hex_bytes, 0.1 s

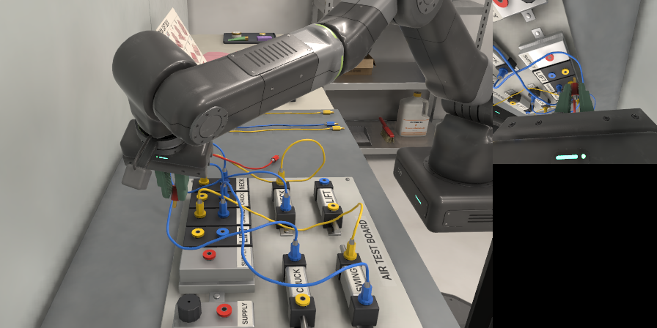R -106 350 581, -3 91 41, -99 -10 14, 12. Base. Camera 524, 0 47 88, 100 0 0

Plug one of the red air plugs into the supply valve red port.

88076989082876C7BAFEE800800800
